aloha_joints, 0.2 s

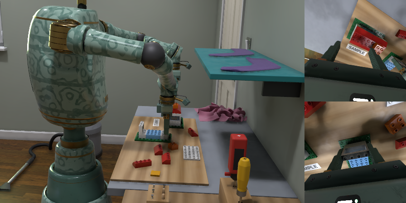R joints 88 6 -119 86 -116 71 -114, 417 -4 55, 1 0 -100, -2 -100 0, 63. L joints 76 55 -83 108 109 -104 99, 439 271 159, 0 1 -100, 24 -97 -1, 78. Torso joints 381. Base. Camera 432 -1426 551, -6 97 -25, 100 6 2
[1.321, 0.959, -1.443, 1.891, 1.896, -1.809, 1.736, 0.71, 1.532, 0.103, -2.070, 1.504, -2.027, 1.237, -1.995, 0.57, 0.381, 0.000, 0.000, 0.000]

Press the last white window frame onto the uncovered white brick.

[1.323, 0.959, -1.443, 1.893, 1.898, -1.811, 1.738, 0.71, 1.530, 0.103, -2.069, 1.501, -2.018, 1.238, -2.002, 0.67, 0.381, 0.000, 0.000, 0.000]
